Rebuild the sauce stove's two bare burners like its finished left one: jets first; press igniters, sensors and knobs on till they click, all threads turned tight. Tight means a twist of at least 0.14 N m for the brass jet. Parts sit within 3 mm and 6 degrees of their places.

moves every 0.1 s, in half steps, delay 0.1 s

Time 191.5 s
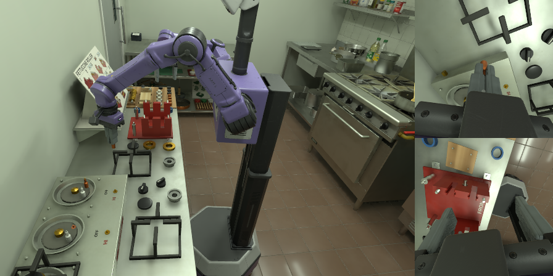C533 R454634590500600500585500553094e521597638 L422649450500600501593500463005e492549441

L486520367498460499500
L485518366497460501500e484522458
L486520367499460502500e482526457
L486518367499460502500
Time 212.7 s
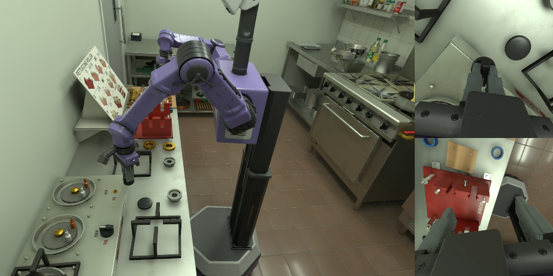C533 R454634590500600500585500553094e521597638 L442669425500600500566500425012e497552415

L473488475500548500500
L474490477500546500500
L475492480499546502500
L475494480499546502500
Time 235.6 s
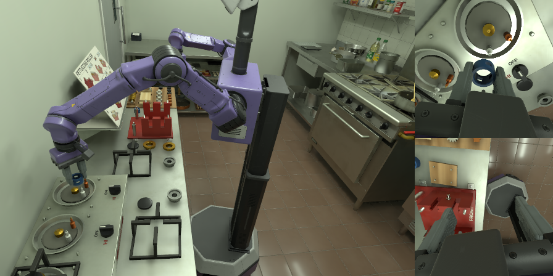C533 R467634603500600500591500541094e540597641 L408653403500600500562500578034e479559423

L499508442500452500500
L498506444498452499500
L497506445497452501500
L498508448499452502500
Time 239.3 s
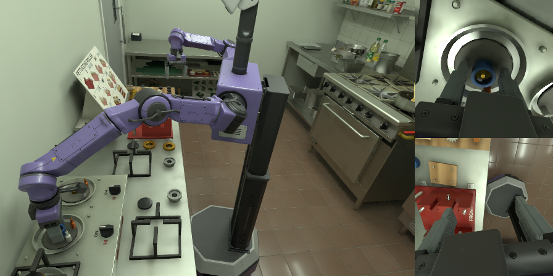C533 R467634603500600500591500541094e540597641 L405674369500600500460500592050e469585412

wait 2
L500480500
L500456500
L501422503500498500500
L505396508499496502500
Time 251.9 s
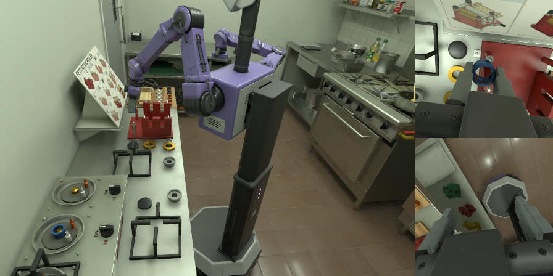C533 R521634632500600500600500494094e599596634 L421650517480598497486500599034e489540489

B500500586
B500500584
B500500582
B500500578
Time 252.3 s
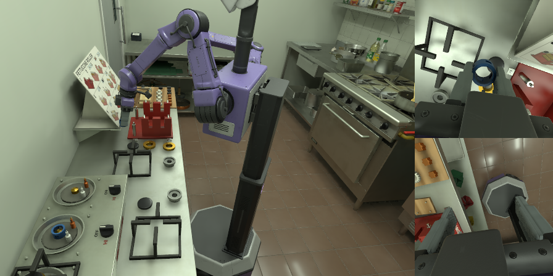C533 R495634622500600500599500515094e575596640 L422650489481598493465500594034e493540477

B500500573
B500500565
B500500558
L501500503 B500500550
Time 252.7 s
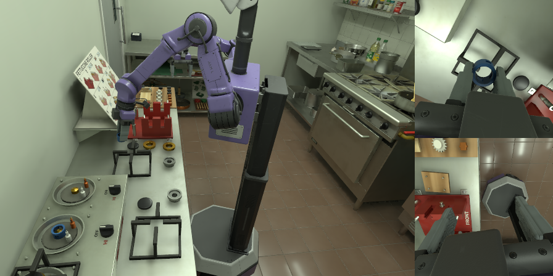C533 R472634607500600500593500536094e547596641 L428650461483598489446500584034e500540465

B500500541
R502500501 B500500530
L499498502 B500500520
R503500503 B500500510
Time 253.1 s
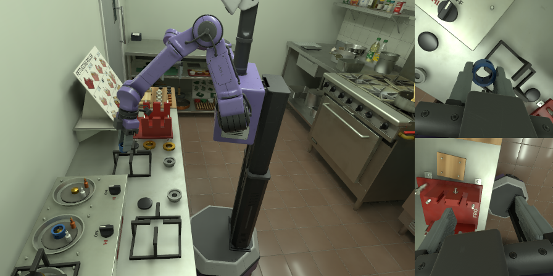C533 R460634596500600500588500547094e530596639 L434650447484598487436500577034e506540459

L499498504
hold
hold
hold
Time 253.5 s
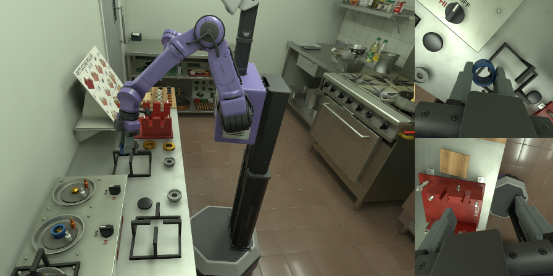C533 R459634595500600500587500548094e528597639 L435650445484598487435500576034e506540458

hold
L485494484500504500500
L467488468500506500500
L441478446500512500500
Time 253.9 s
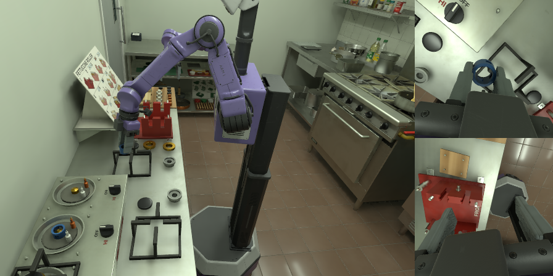C533 R459634595500600500588500548094e528597639 L435650445484598487435500576034e506540458

L423472428500516500500
L409468414500518500500
L401468407499520502500
L397478405499522502500
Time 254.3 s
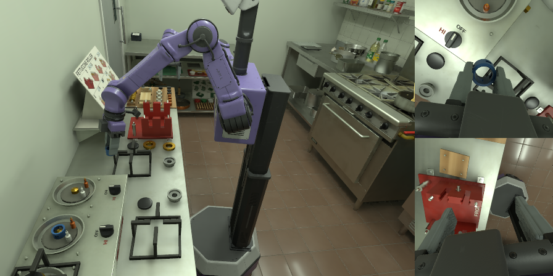C533 R459634595500600500588500548094e528597639 L424646435484598489442500581034e500542449

L399496406499524502500
L407532411499524502500
L420566423499522502500
L442598444499518502500
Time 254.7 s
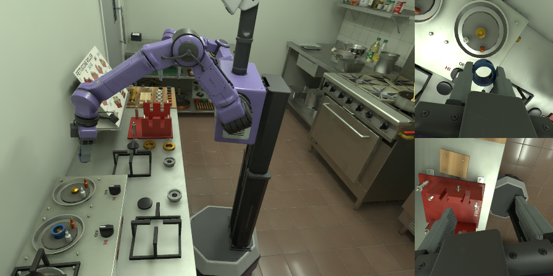C533 R459634595500600500588500548094e528597639 L407644419482598491453500588034e489550436

L463610467499514502500
L482598487499510502500
L493576497
L499544502499504502500
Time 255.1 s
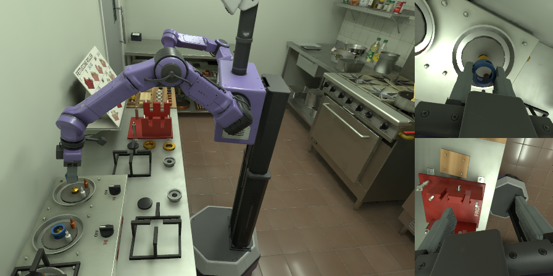C533 R459634595500600500588500548094e528597639 L399661411482598492461500592034e479562429

hold
L501506503
hold
hold
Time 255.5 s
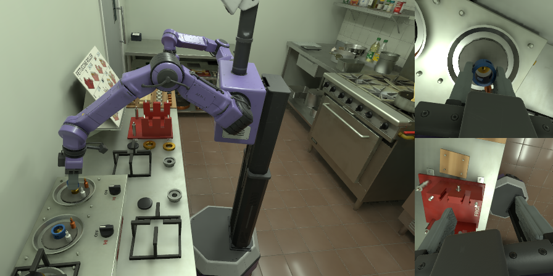C533 R459634595500600500588500548094e528597639 L399667411481598492463500593034e477565429

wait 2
L502504501
L502512501
L502518501
L502520501
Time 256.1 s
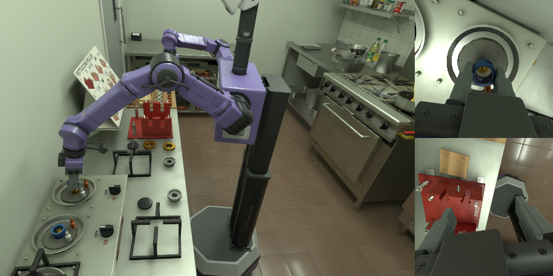C533 R459634595500600500588500548094e528597639 L399667412481598492463500593034e477565429

L500522500
L502522501
L500522500
L500520500
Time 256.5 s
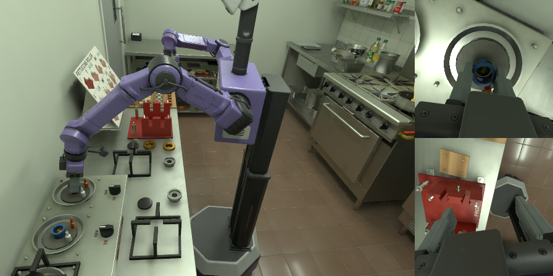C533 R459634595500600500588500548094e528597639 L399671412481598492463500593034e475567429

L500514500
hold
L500500500499500502500
L502500501
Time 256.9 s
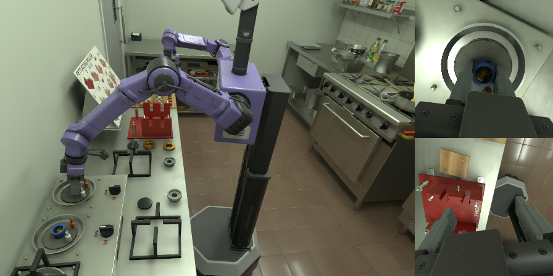C533 R459634595500600500588500548094e528597639 L399674412481598492463500593034e475568429

hold
hold
hold
L500500500500500500516
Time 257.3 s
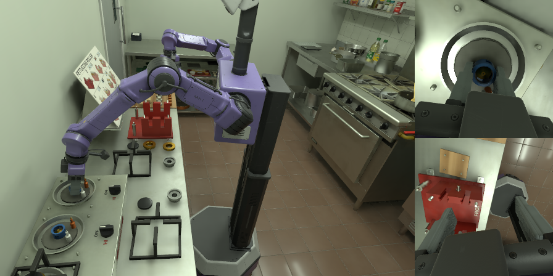C533 R459634595500600500588500548094e528597639 L399674412480598492463500593034e475568429

hold
hold
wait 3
L504480501
L509456504500502500500
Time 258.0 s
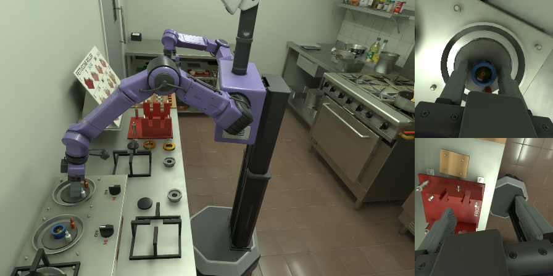C533 R459634595500600500588500548094e528597639 L399674412480598492463500593050e475568429

L518422509501506498500
L529404515501512498500
L551416528501520496500
L576442542500530494522
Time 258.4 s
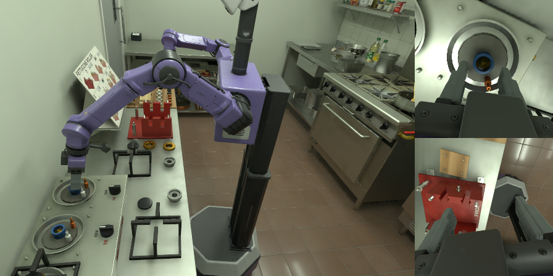C533 R459634595500600500588500548094e528597639 L401664413480598493465500594050e479561429

L597468554501538492500
L609482563501544492500
L619490571501544492500
L624496575501544492500
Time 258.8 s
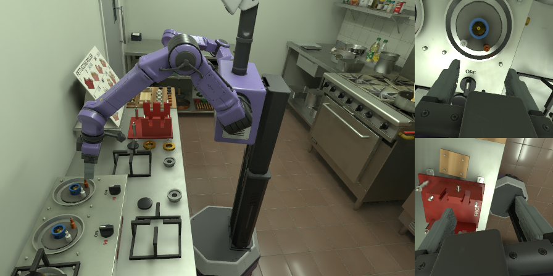C533 R459634595500600500588500548094e528597639 L417655422483598497487501599072e494548429

L623498581499544491500
L621498587500544489500e569462505
L616498595500544489500
L610498599499544491500
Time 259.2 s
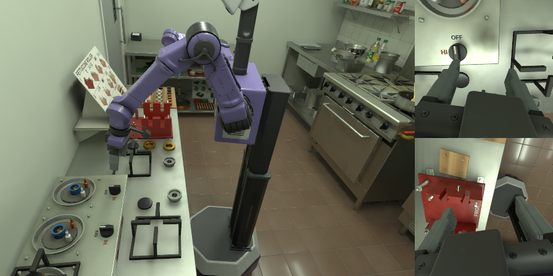C533 R459634595500600500588500548094e528597639 L435655433486599500509501600072e503542430

L603498605499544491500
L597498610497544490500
L591500616497544490500
L584506617497544492500
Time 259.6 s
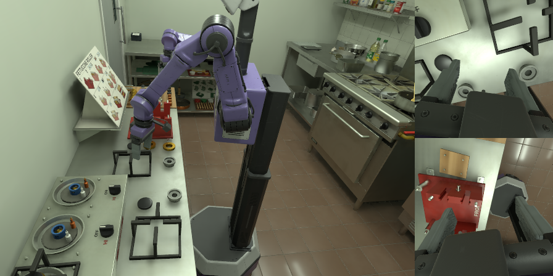C533 R459634595500600500588500548094e528597639 L453654450491600502533501594072e512538434

L577520613498546493500
L570540603499546491500
L560568589499544491500
L549592574498538493500
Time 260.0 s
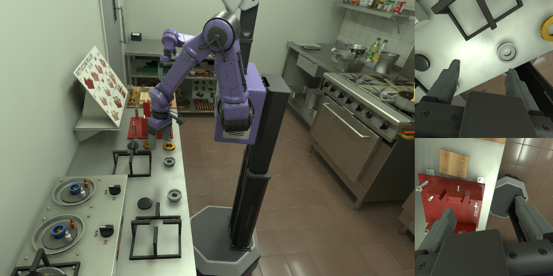C533 R459634595500600500588500548094e528597639 L466657469495600501556502583072e514536442

L535612554498530495500
L524618537500524496500
L513602522501518496500
L507578509501512498500
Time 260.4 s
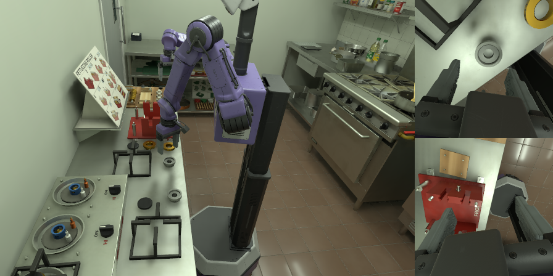C533 R459634595500600500588500548094e528597639 L473673478499600499571501571072e501543455

L503546503
hold
hold
hold
